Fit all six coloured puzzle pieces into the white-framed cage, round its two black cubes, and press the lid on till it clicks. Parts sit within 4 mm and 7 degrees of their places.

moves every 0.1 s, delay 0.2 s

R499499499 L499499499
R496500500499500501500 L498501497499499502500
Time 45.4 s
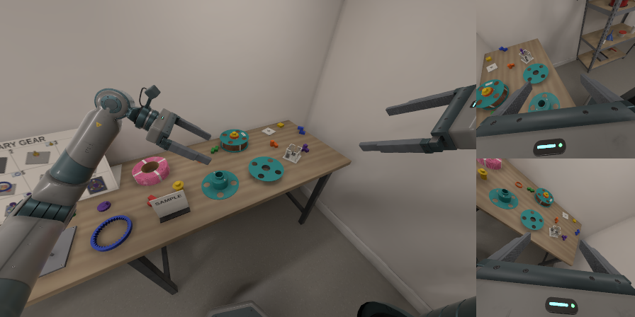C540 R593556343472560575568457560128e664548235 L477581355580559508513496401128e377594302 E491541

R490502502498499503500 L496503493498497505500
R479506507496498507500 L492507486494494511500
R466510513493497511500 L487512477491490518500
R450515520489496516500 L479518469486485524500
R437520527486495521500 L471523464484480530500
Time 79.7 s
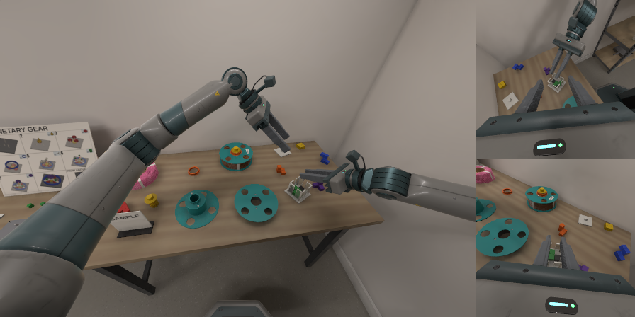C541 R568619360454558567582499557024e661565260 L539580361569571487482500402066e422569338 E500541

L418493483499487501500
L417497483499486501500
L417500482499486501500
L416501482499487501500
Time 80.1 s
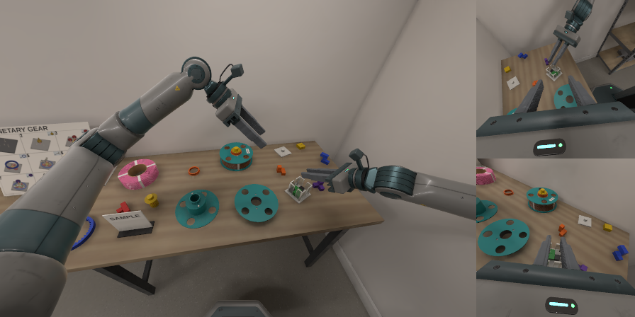C541 R568619360454558567582499557024e662564259 L515575357569572497496500400066e399568331 E500541

L416501482499487501500
L416501483499487501500
L416501483499487501500
L415501483499487502500
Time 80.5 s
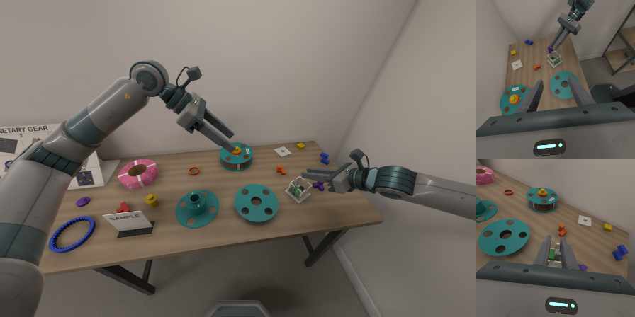C541 R568619360454558567582499557024e662564259 L489576352569572507510499401066e376569318 E500541

L415501482499487502500
L415501482499486502500
L416501482500486501500
L416500483500486501500e449485419
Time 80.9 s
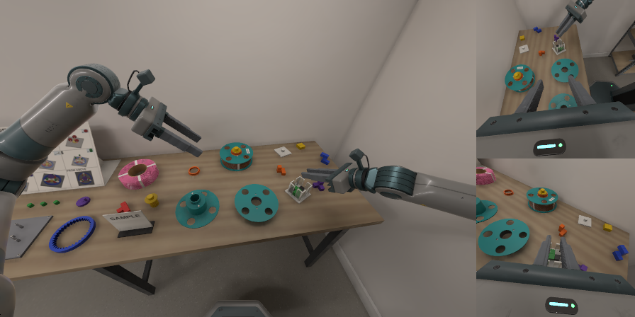C541 R568619360454558567582499557024e662564259 L464576348566573516525499403066e356568299 E500541

L416500483500487502500
R500499499 L416500483499486502500
L416500482499486502500
L416500482499486501500
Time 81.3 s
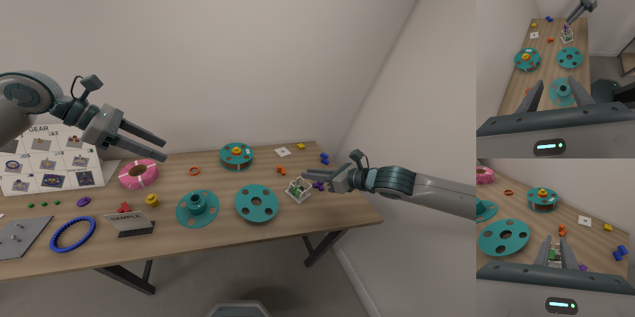C541 R569619360454558567582499557024e662565259 L438577343562574526539499408066e340564273 E500541

L416500482499486501500
L416500482500486502500
L416500483500486502500e494465423
L417504483500487502500
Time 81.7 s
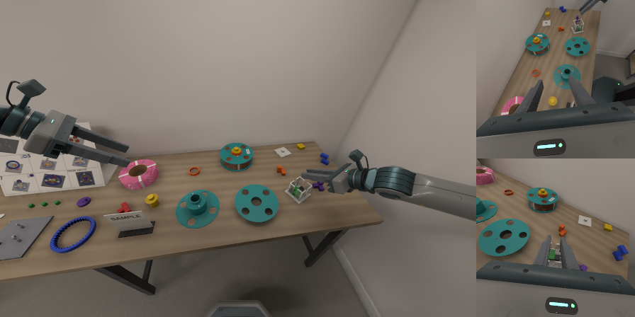C541 R569619360454558567582499557024e663565260 L412577338557575534552499415066e333554246 E500541

L420514483499487502500
L427529485499488501500
L439547487499490501500
L454562489500492501500
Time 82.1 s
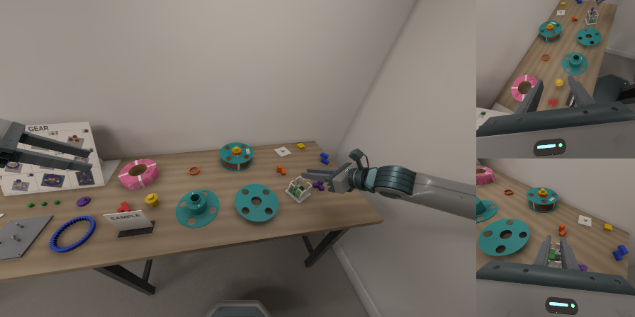C541 R569619360454558567582499557024e662564260 L387580334551576541564499423066e333543225 E500541

L470574492
L481580495500496501500
L488582496
L490583497500498501500
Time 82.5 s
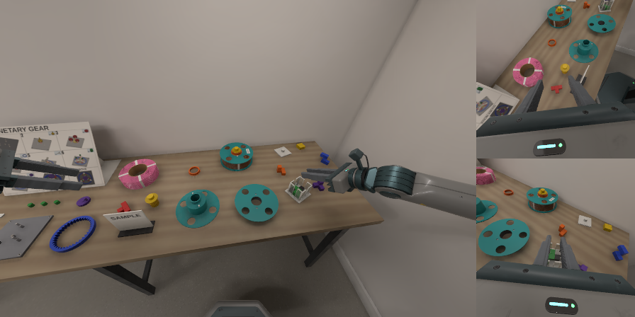C541 R569619360454558567582499557024e663564260 L375601332548576544569499427066e334540218 E500541

L492582496
L494577498500499501500
L498567500
L501553502500499501500
